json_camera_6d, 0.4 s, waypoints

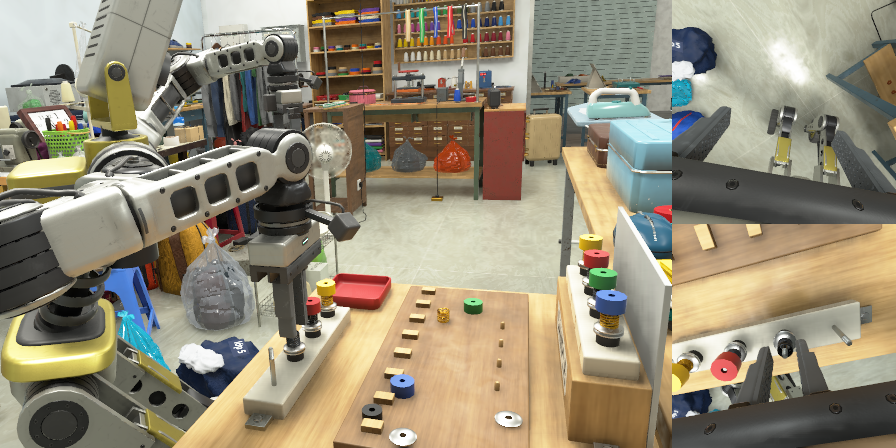R -53 122 692, 6 96 27, -32 28 -91, 26. L -109 -182 1261, 6 96 27, 38 23 -89, 110. Base. Camera 377, -6 -96 -27
{"right": {"position": [-0.053, 0.122, 0.692], "rotation": [0.947, 0.033, -0.320, -0.317, 0.278, -0.907], "gripper": 0.026}, "left": {"position": [-0.109, -0.182, 1.261], "rotation": [0.923, -0.154, 0.353, 0.381, 0.232, -0.895], "gripper": 0.110}, "base": [0.000, 0.000, 0.000]}

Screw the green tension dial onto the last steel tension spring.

{"right": {"position": [0.005, 0.081, 0.712], "rotation": [0.947, 0.035, -0.320, -0.317, 0.278, -0.907], "gripper": 0.038}, "left": {"position": [-0.109, -0.183, 1.261], "rotation": [0.923, -0.154, 0.353, 0.381, 0.232, -0.895], "gripper": 0.110}, "base": [0.000, 0.000, -0.001]}
